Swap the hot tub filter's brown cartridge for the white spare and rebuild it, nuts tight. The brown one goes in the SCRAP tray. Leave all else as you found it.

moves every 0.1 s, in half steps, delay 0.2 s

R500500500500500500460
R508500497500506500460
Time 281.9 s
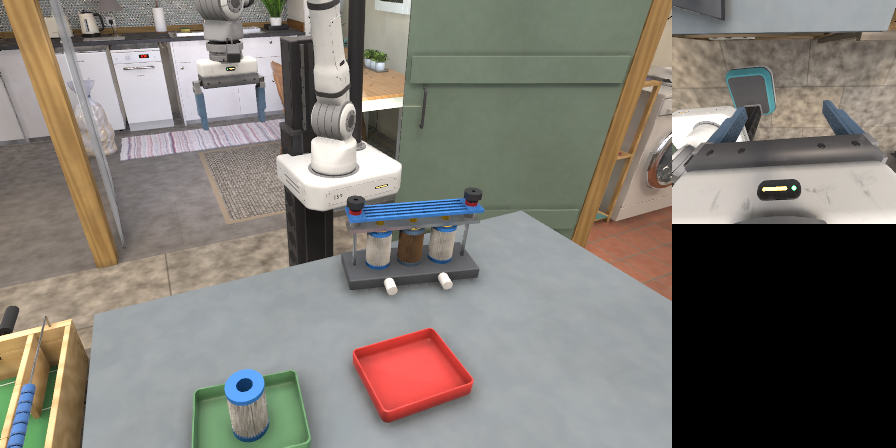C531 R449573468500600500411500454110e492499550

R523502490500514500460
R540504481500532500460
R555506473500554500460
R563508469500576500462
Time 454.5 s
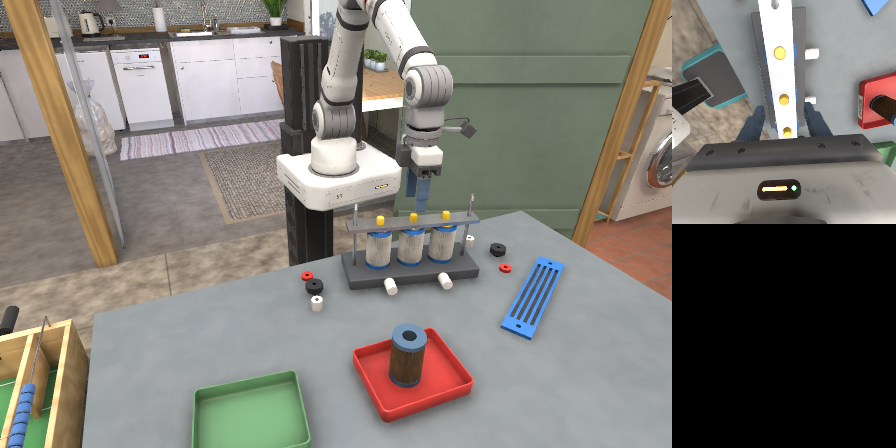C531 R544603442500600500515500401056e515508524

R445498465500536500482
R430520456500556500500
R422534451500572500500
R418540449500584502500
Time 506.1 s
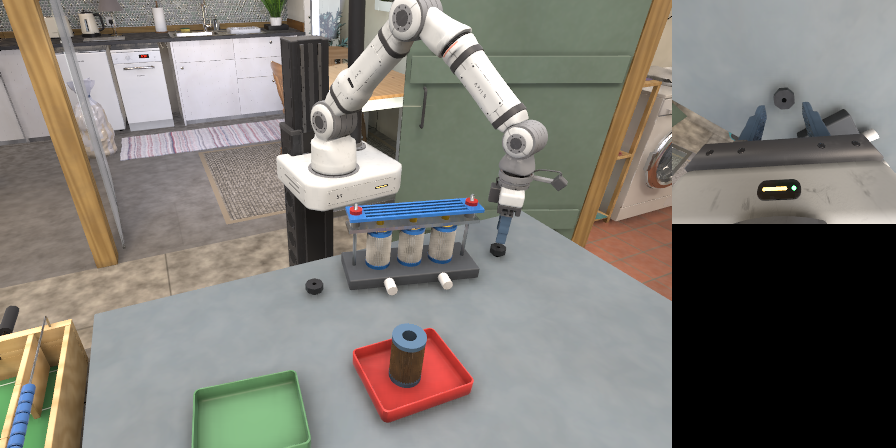C531 R600636459500600500465500406052e547525515

hold
hold
hold
R500514500
R500530500
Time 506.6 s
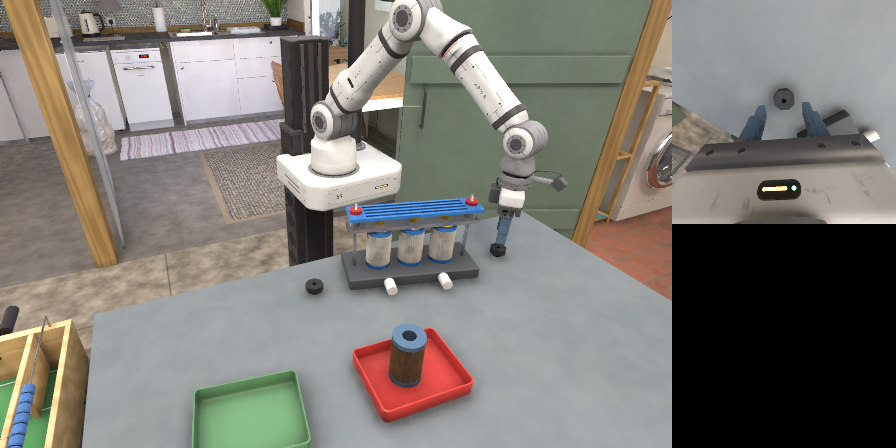C531 R600637459500600500465500406052e548525515

R500542500500502500500
R500546500
R500536500
R500524500500500500460
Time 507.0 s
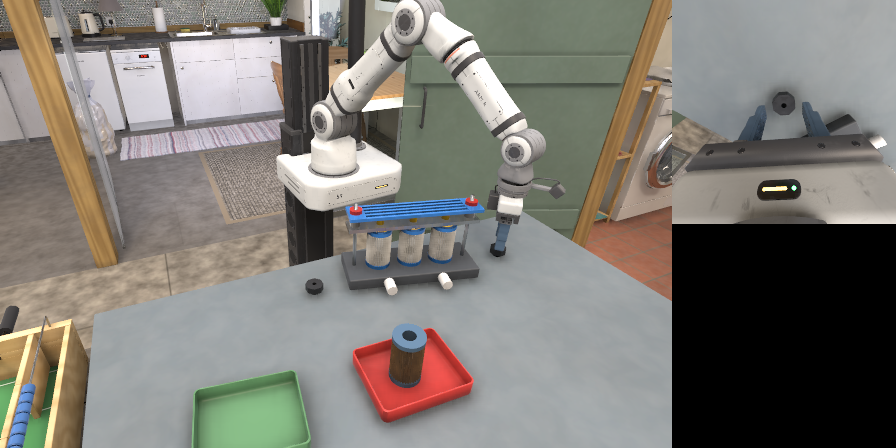C531 R600644459500600500464500407052e550528512

R500512500500500500460
R500504500500500500460
R500500500498500500461
hold
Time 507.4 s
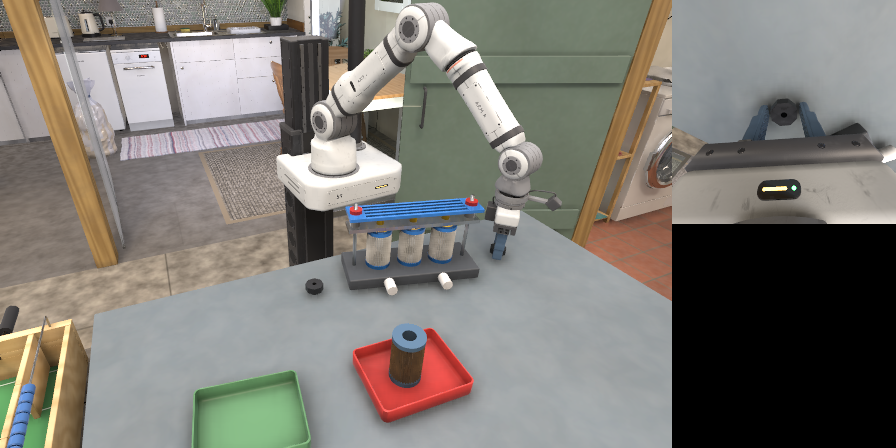C531 R600648459499600500464500407035e551530511

hold
R500496500
R500478500
R500456500
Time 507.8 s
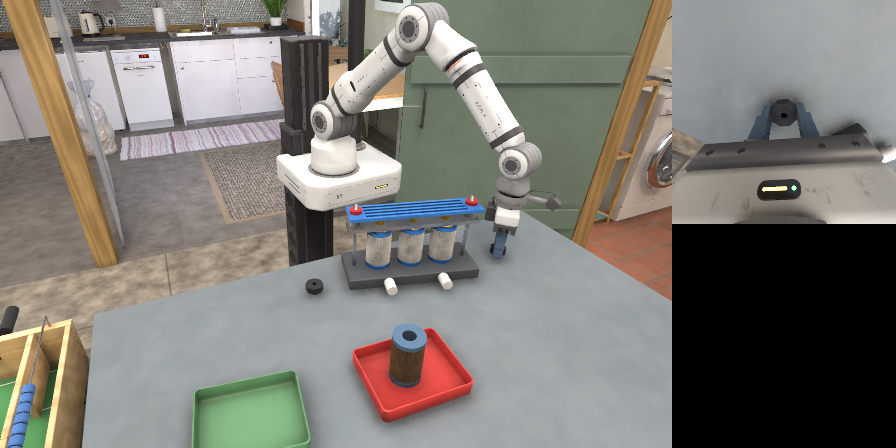C531 R600648459500600500464499407034e551530511

R498428500
R494406499502496500500
R486396495502478500500
R481400492500454500500
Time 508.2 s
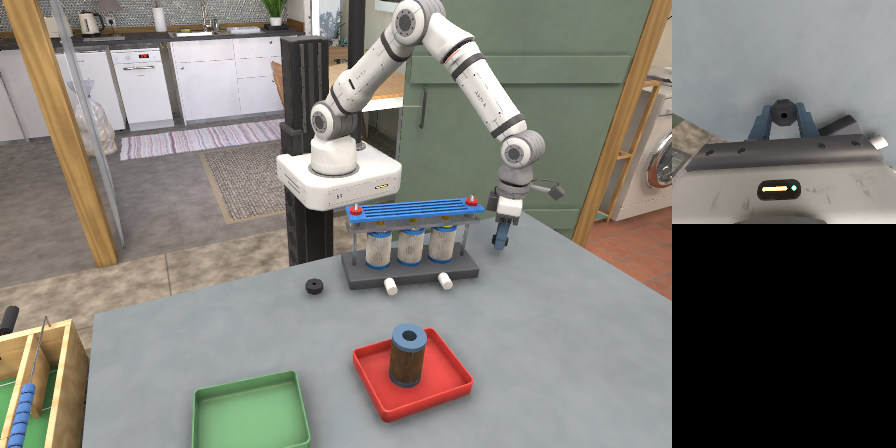C531 R600637459500600500464499407034e546524516

R475414490500424500500
R473426488502402500500
R471438487502392502500
R469446487500388500500
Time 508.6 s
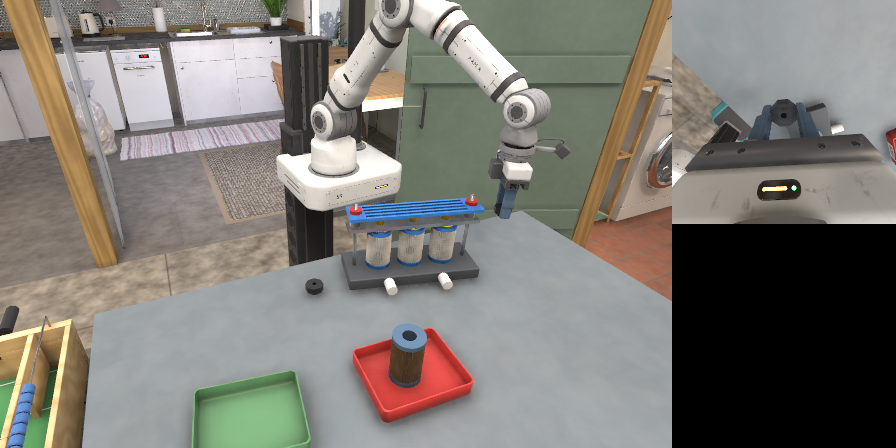C531 R596616457500600500507500400034e539517521

R469450487500388500500
R467452485500388500500
R463454483500388500500
R459452482500390500500
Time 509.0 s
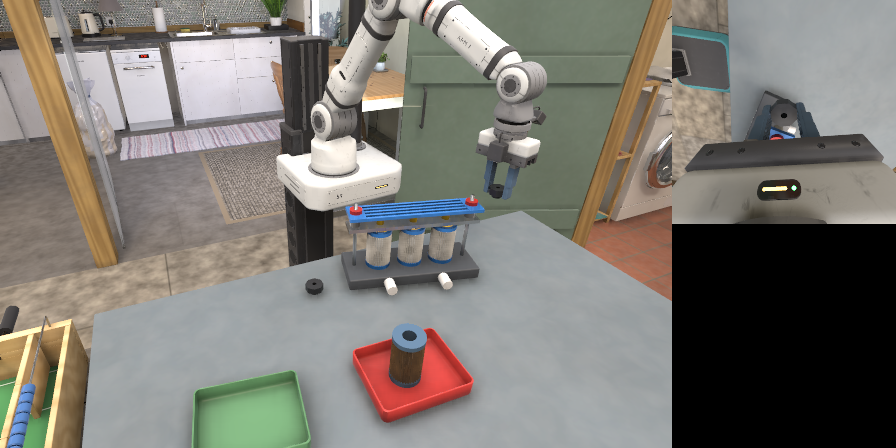C531 R589604454500600500579500438034e534513523

R457452482500400500500
R457456482500416500500
R463468485500442502500
R473484488500466502500
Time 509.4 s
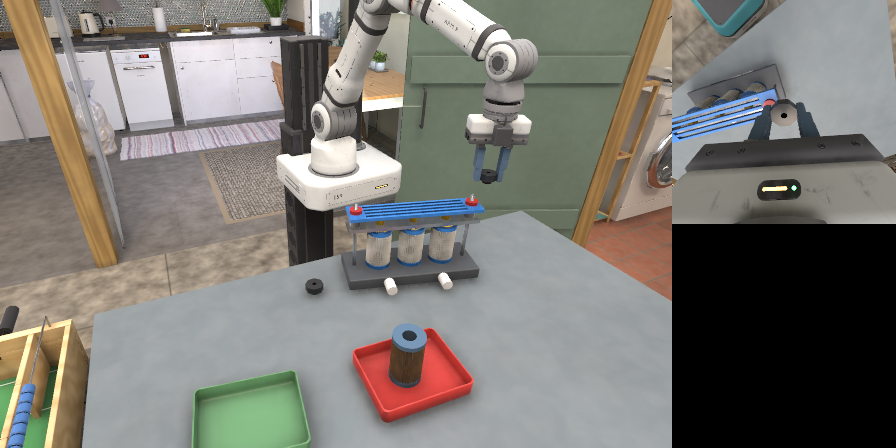C531 R580594450501600500599499511034e528511524

R487500493500484500500
R496510498500494500500
R500512500
hold
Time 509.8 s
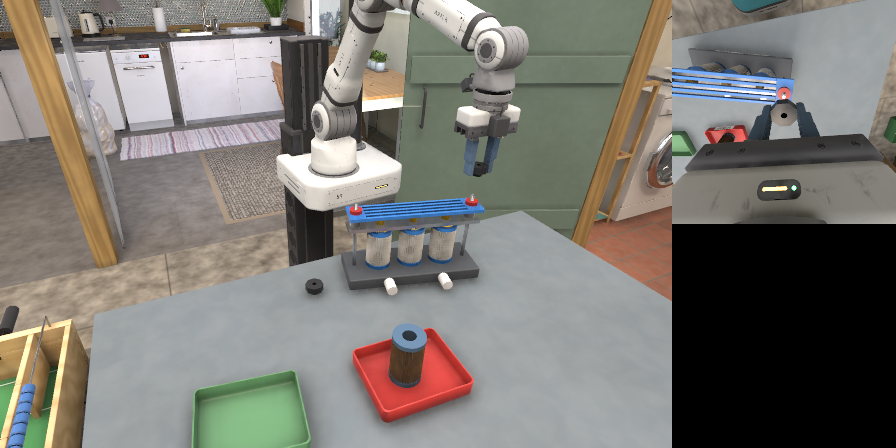C531 R575592447500600500594500534034e527510524

R500504502
hold
R500500500
hold
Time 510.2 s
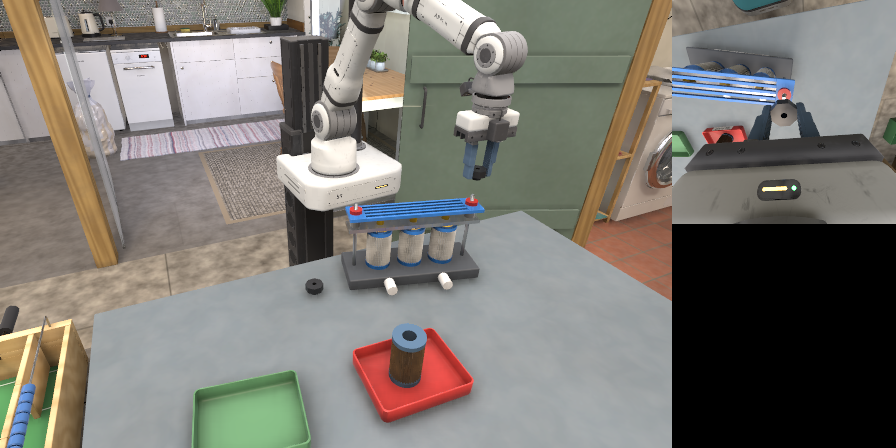C531 R575594448500600500594500534034e527510524

hold
hold
R500518500
R500534500
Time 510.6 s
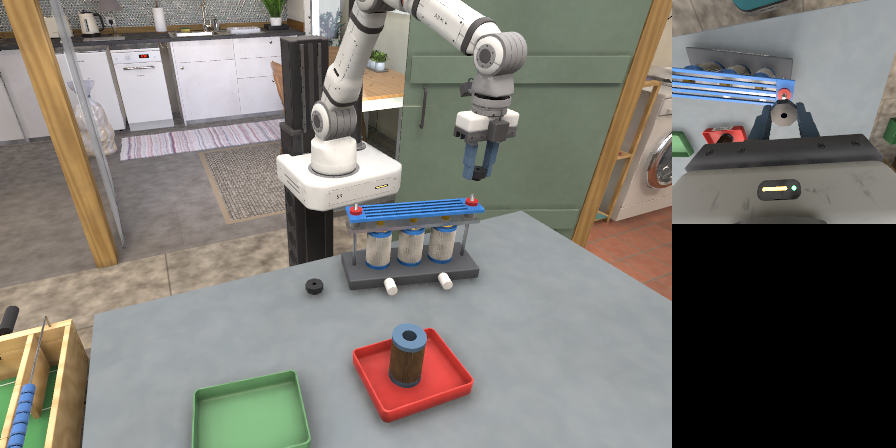C531 R575593448500600500594500534034e527510524

R500538500
R500534500
R500526502
R500518500
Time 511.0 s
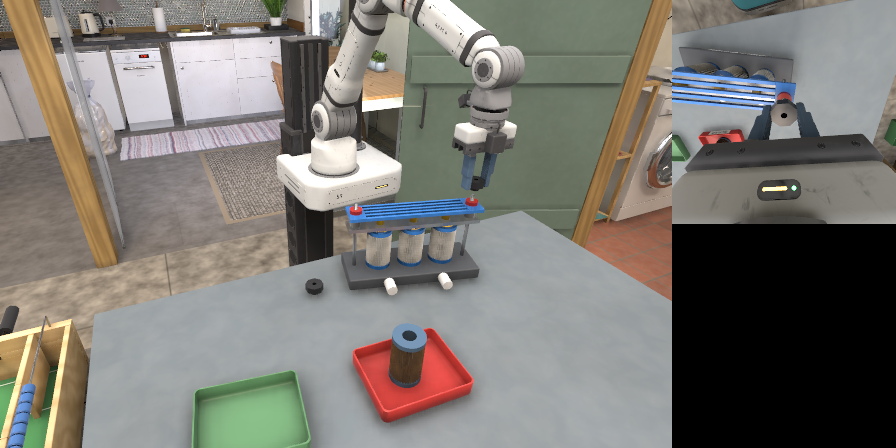C531 R575601448500600500594500534034e528512522

R500510500
hold
hold
hold
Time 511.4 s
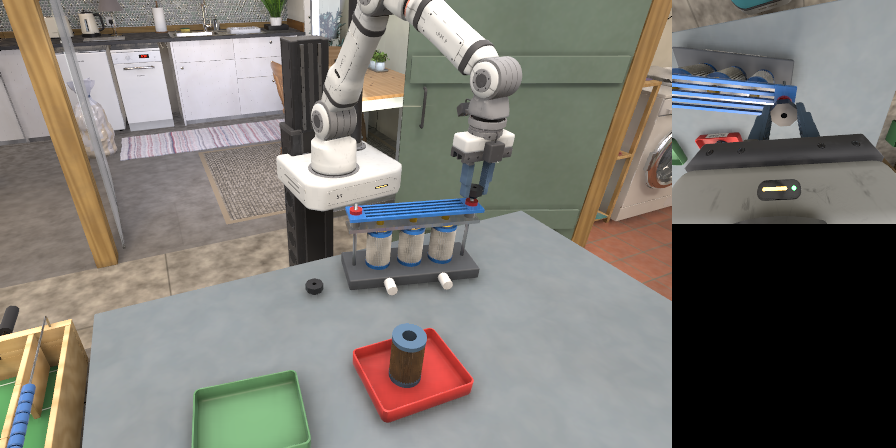C531 R575604448500600500594500534034e528512522

R500506502
R500512500500508500500
R500510500500544500500
R500504500500584500500
R500504500500602500500
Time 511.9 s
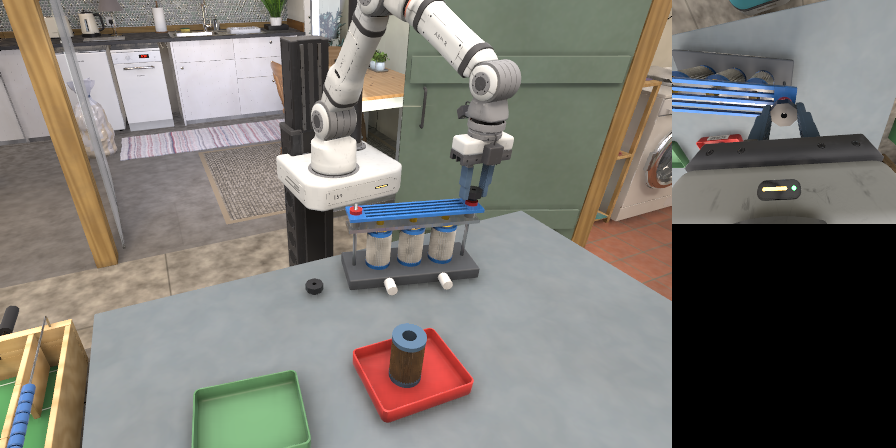C531 R575605448500600500598500521034e529512521

R500504500500606500500
R500504500500606500500
R500504500500608500500
R500504500500608500500
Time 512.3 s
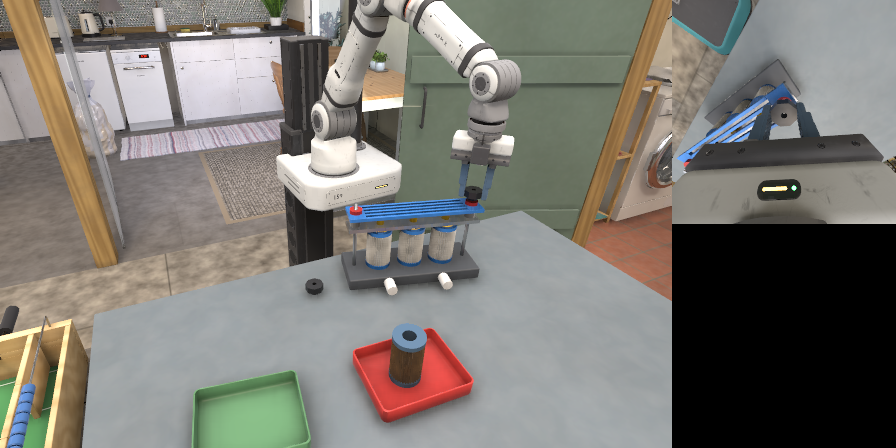C531 R575605448500600500584500446034e529512521

R500504500498608500500
R500504500498606500500
R500504500498606500500
R500504500498608500500
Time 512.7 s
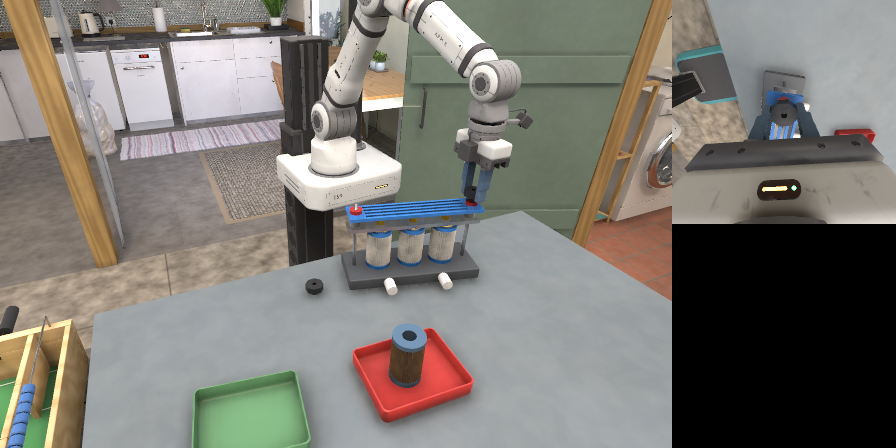C531 R575605448500600500520500402034e529512521

R500504500498608502500
R500504500498608502500
R500504500498606502500
R500504500498606502500
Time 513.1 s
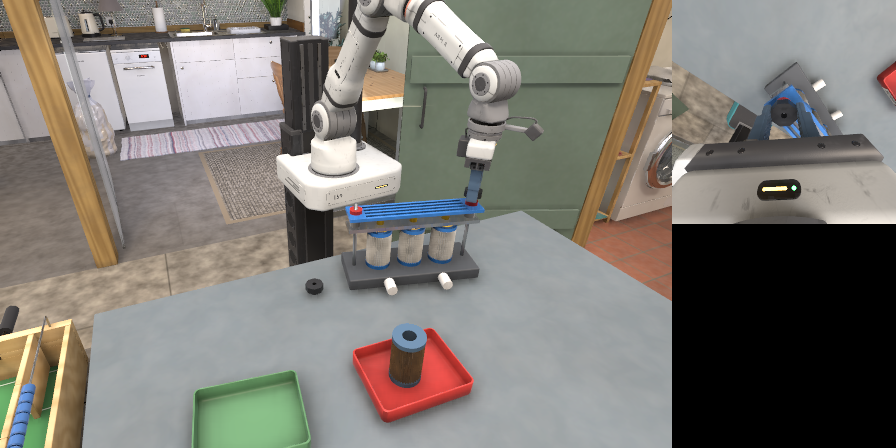C531 R575605448500600500444500417034e529513521

R500504500498608502500
R500504500500608502500
R500504500500606502500
R500504500498606502500
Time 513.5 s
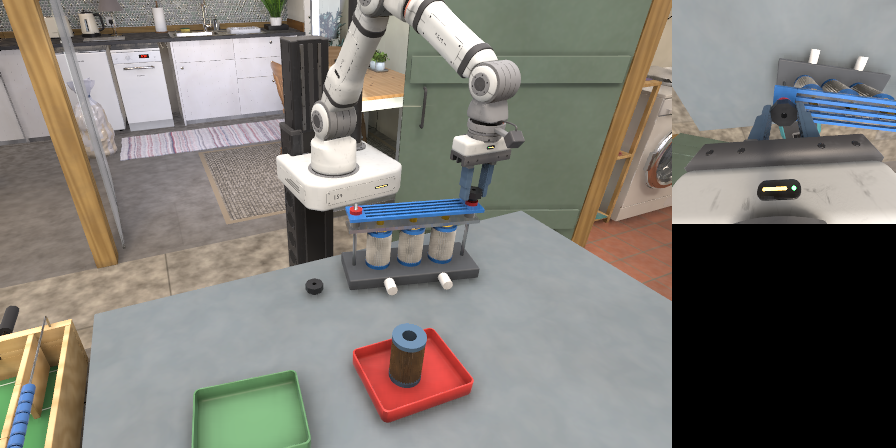C531 R575605448501600501402501482034e529513521

R500504500500608502500
R500504500500608502500
R500504500500608502500
R500504500500608502500
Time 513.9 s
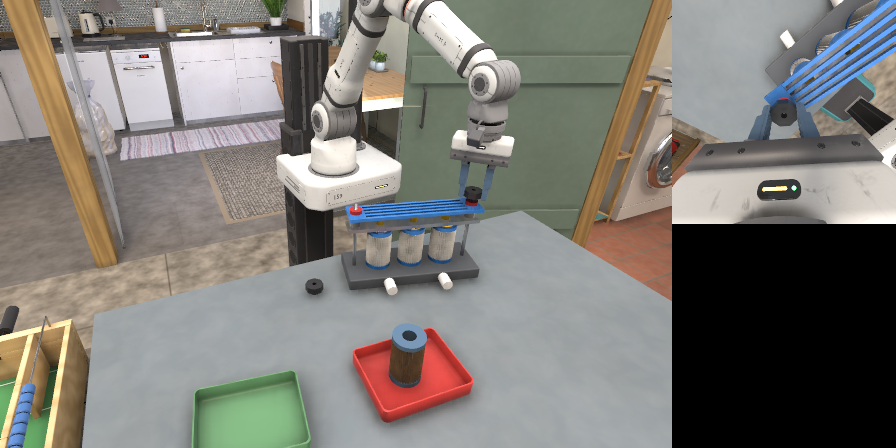C531 R575605448501600500419500558034e529512521

R502504500500606502500
R502504500500606500500
R502504500500608500500
R502504500500608500500
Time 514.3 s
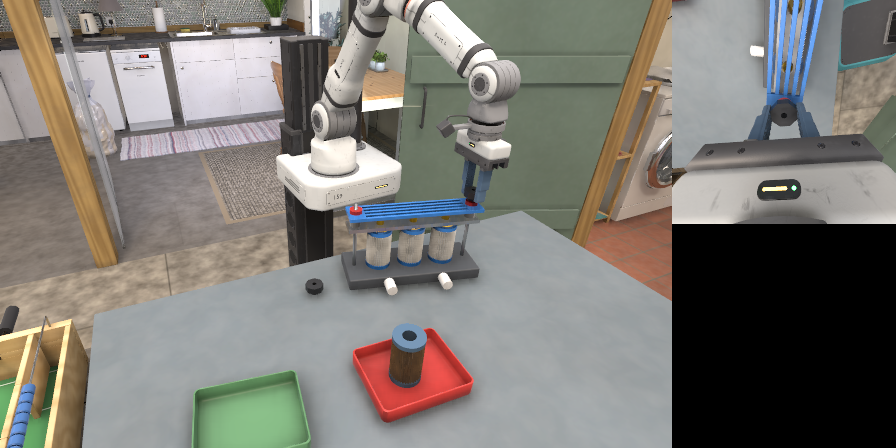C531 R575605448501600500484500599034e529512521

R502504500500600500500
R502504500500562500500
R502504500500522500500
hold
